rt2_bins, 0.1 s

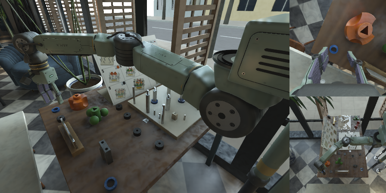R 838 279 68, -1 0 -100, -86 -50 1, 56. Base. Camera 162 317 422, 64 -55 -54, -66 -75 -1

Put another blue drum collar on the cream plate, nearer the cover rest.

0 130 130 123 128 128 128 137 128 128 128
